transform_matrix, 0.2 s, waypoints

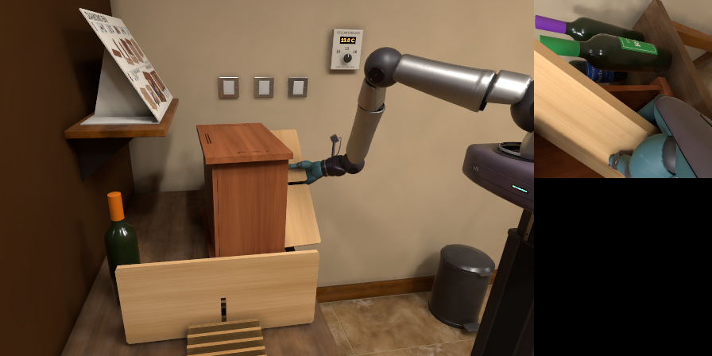R 501 -490 223, 99 6 10, 11 -75 -66, 4, tips 16 35 124, 22 54 126, 4 54 125, -12 52 121, -26 50 108. Base. Camera 757 611 631, -17 -92 -37, -99 17 2
matrix: -0.030 0.112 0.993 0.501 -0.663 -0.746 0.064 -0.490 0.748 -0.657 0.096 0.223; gripper: 0.004; thumb: 0.016 0.035 0.124; index: 0.022 0.054 0.126; middle: 0.004 0.054 0.125; ring: -0.012 0.052 0.121; little: -0.026 0.050 0.108
base: 0.000 0.000 0.000

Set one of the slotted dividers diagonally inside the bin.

matrix: -0.037 0.118 0.992 0.529 -0.674 -0.736 0.063 -0.486 0.737 -0.667 0.107 0.224; gripper: 0.000; thumb: 0.022 0.078 0.099; index: 0.019 0.026 0.110; middle: 0.005 0.046 0.122; ring: -0.011 0.044 0.117; little: -0.026 0.048 0.107
